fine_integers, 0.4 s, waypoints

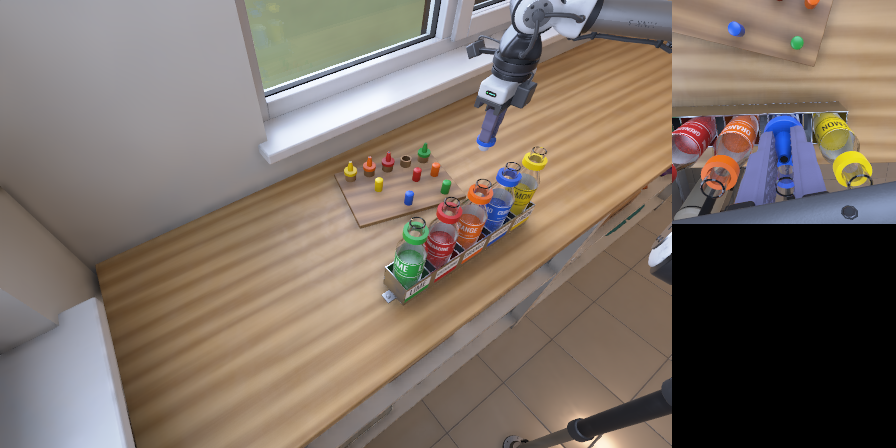R 624 -97 251, 1 0 -100, 29 -96 0, 13. Base. Camera 248 426 661, 59 -28 -76, -47 -88 -4
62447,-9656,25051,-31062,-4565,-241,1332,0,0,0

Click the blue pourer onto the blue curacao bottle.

57080,-9906,27020,-31038,-4466,-48,0,1,6,0
